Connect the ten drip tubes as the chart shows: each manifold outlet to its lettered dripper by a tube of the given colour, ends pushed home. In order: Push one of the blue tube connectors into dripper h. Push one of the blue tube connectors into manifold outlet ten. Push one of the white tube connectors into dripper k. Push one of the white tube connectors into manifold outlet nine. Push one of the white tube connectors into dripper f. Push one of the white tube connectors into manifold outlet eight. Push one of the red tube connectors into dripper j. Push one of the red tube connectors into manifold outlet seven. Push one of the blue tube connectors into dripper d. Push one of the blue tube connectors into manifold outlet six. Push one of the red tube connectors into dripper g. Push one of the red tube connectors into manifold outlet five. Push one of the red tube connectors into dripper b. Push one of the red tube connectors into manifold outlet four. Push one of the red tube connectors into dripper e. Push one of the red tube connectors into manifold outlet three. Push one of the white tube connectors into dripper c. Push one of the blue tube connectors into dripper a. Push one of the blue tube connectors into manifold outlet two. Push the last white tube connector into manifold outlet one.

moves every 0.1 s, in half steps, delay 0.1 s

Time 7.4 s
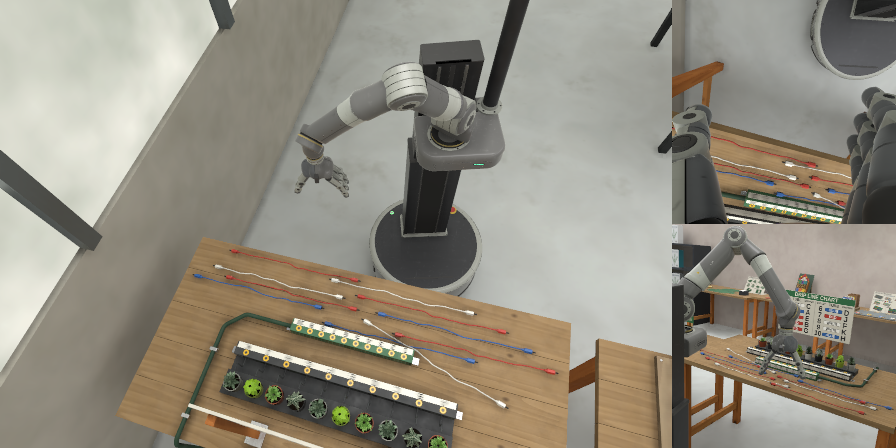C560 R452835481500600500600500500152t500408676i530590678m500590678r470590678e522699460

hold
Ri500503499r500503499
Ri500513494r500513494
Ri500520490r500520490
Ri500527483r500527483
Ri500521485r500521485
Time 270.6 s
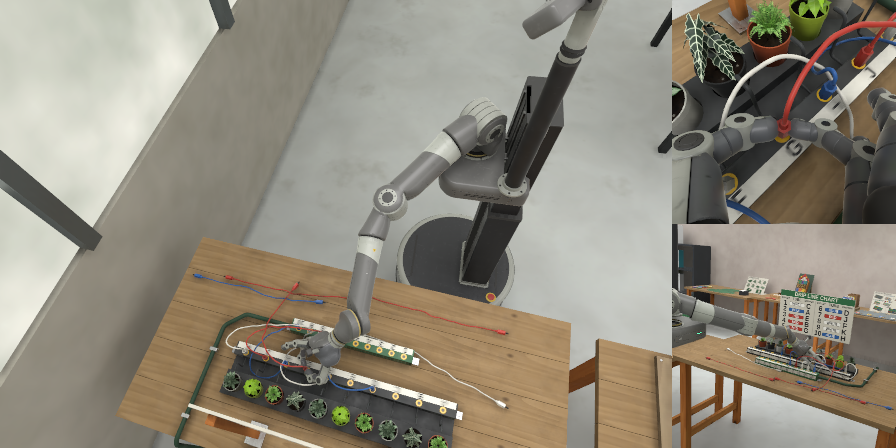C560 R436873324435567464452500588007t500483657i530595676m500513660r470594676e513799438

hold
hold
R500506502
R500510502
R500516500
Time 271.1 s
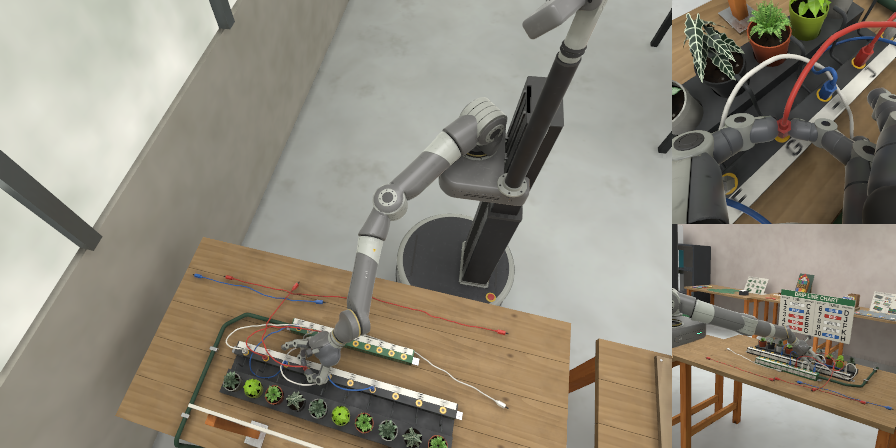C560 R436873324435567464452501588007t500483657i530595676m500513660r470594676e513799438

R500518500e504500494
R500520500e504496494
R500522502e504498494
R500524502e504504496
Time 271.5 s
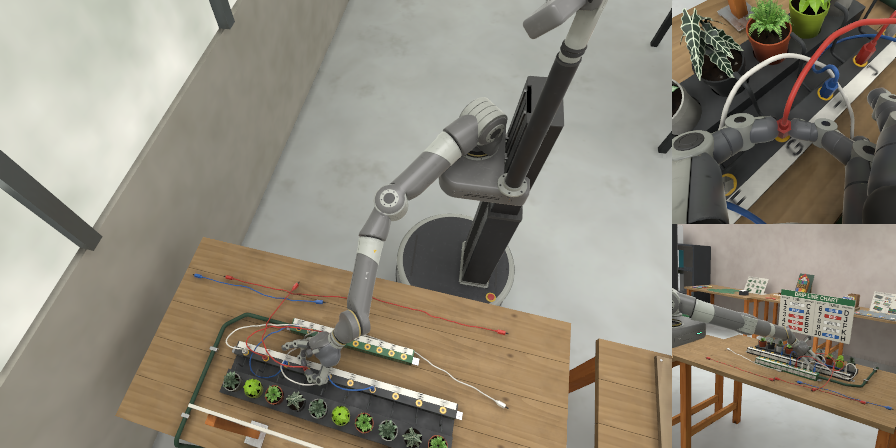C560 R436874324435567464452501588007t500483657i530595676m500513660r470594676e513797436

R500528502
R500530502
hold
hold
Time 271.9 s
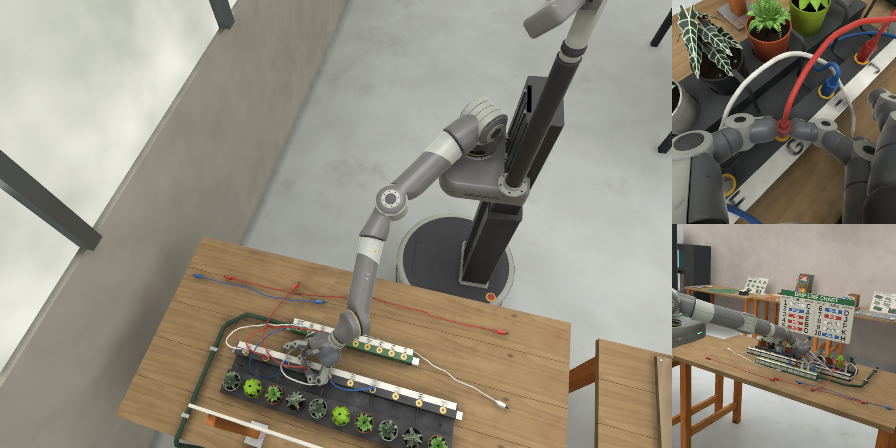C560 R436875324435567464453501588007t500483657i530595676m500513659r470595676e514798436

hold
hold
R500510502t500514492i500502499m500477485r500503499
R500500502t500503497i500514493m500491493r500512494
R500498502t500491500i500523486m500508499r500522488
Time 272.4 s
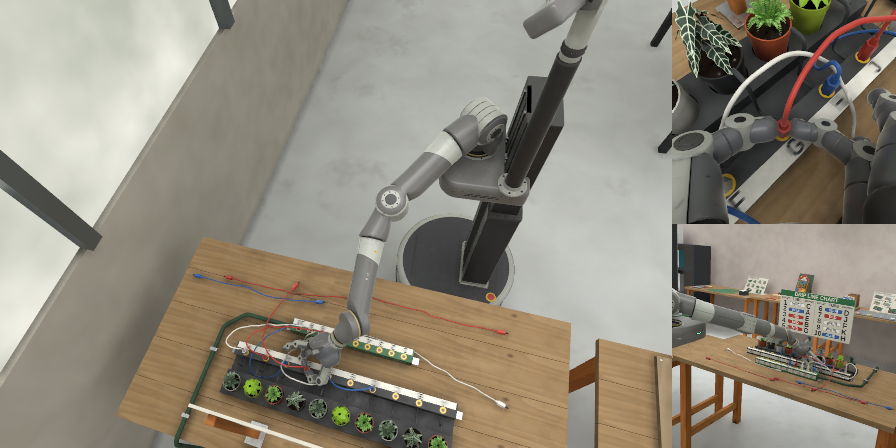C560 R436875324435567464453501588007t500483657i530596676m500513660r470595676e514797436

Rt500487502i500521486m500515501
Rt500486502i500515489m500516501r500519486
R502502500500498504500t500489501i500510492m500510501r500516486
Rt500492500m500503500r500515486
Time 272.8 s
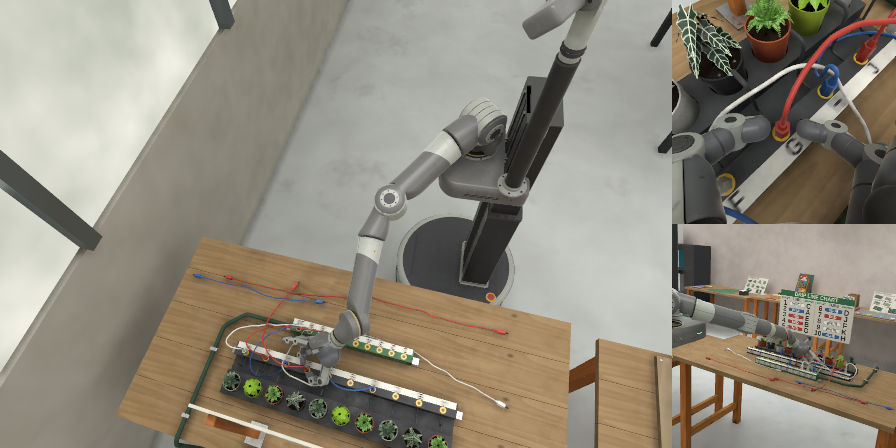C560 R436875324435567464452501588033t500471658i530622660m500527660r470619662e513797437

Rr500511489
Rr500509491
Rt500498500
R504498504t500499500
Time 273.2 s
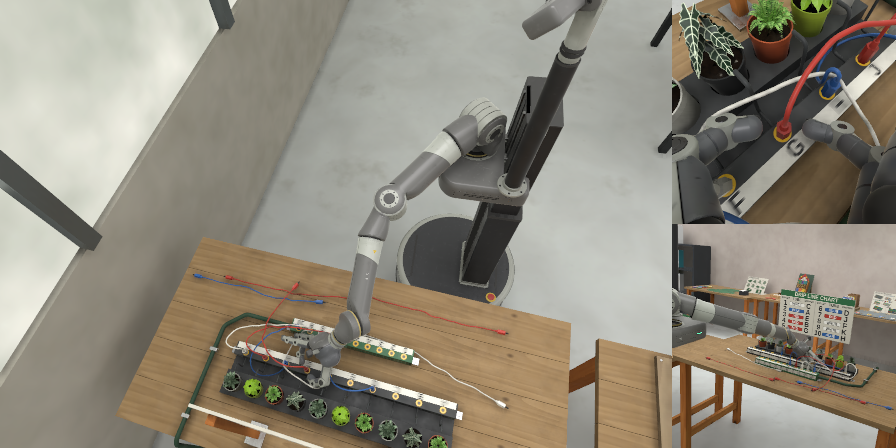C560 R436875323435567464452501588039t500466658i530624658m500529660r470625656e513797437

R508492502t500500501
R518484499t500501501
R532476495t500501501
R548466488t500501501
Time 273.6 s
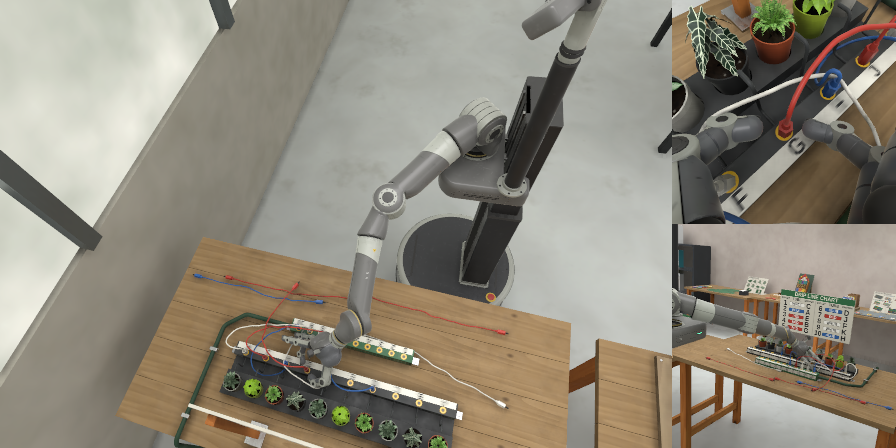C560 R437873323435566463451500587038t500467658i530624658m500529660r470626656e512796438

R561458480r500504496
R575454471t500500501r500501498
R585448465r500500499e504482488
R591444469t500496501r500501499
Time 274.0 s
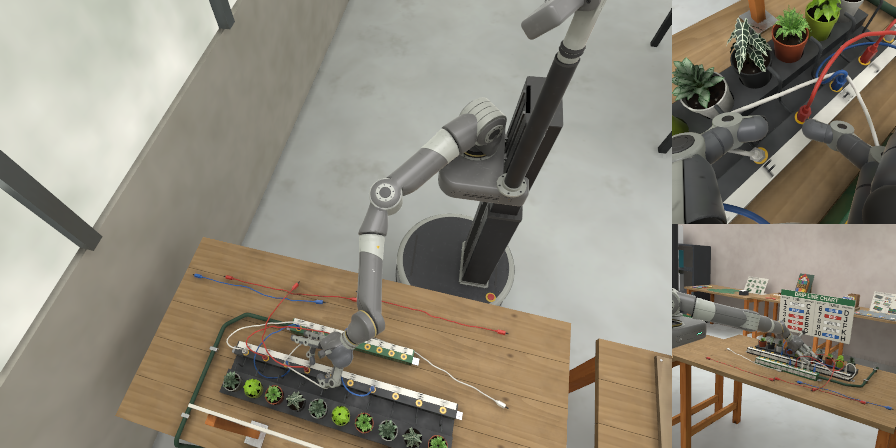C560 R450864319435566463451500587034t500472658i530624658m500529660r470629653e510791438

R577442483t500498500r500498502
R566438502t500500499r500497503
R559438524
R550440552r500498502e466478551
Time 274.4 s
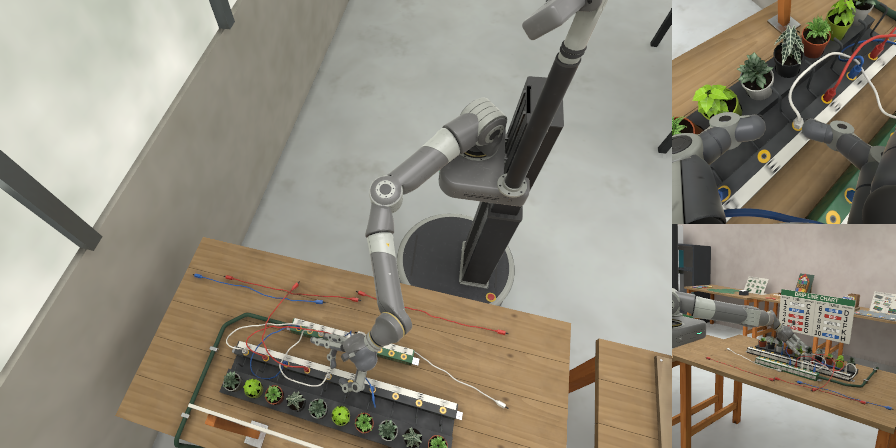C560 R468852317434566463451500587036t500469658i530624658m500528660r470626655e507785440

R543448577e460482565
R535456591e459482579
R532462601e461478585
R530466605e465478589
